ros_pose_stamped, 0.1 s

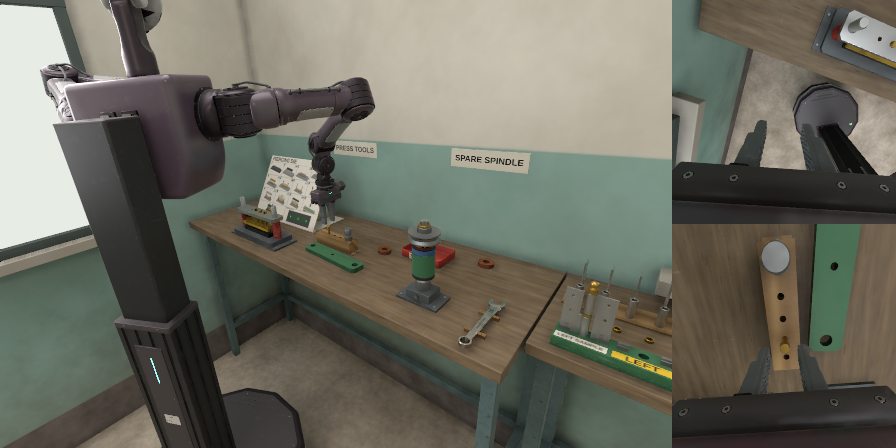R 452 -296 103, 0 0 -100, -87 50 0, 30. L 440 271 316, 0 0 -100, -27 -96 0, 38. Base. Camera -684 -657 561, 89 26 -37, 25 -97 -8
right_pose: {position: {x: 0.4519, y: -0.2964, z: 0.1026}, orientation: {x: -0.502, y: 0.865, z: 0.000, w: 0.001}}
right_gripper: {position: 0.0305}
left_pose: {position: {x: 0.4405, y: 0.2712, z: 0.3161}, orientation: {x: 0.991, y: -0.135, z: 0.000, w: 0.002}}
left_gripper: {position: 0.0384}
base: {forward: 0.0000, left: 0.0000, turn_left: 0.000}

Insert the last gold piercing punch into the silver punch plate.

right_pose: {position: {x: 0.4512, y: -0.2957, z: 0.0858}, orientation: {x: -0.502, y: 0.865, z: -0.001, w: 0.001}}
left_pose: {position: {x: 0.4406, y: 0.2713, z: 0.3160}, orientation: {x: 0.991, y: -0.135, z: 0.000, w: 0.002}}
base: {forward: -0.0001, left: 0.0000, turn_left: 0.000}
